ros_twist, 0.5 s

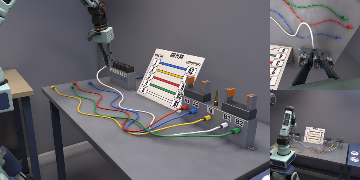R 598 180 149, 23 13 -96, -48 88 0, 15. Base. Camera 19 -992 422, 51 80 -31, 84 -54 0

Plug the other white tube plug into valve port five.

twist: {linear: {x: 0.018, y: -0.063, z: -0.092}, angular: {x: 0.01, y: -0.01, z: -0.70}}
gripper: {position: 0.000}
cmd_vel: {linear: {x: 0.000, y: 0.000}, angular: {z: 0.000}}
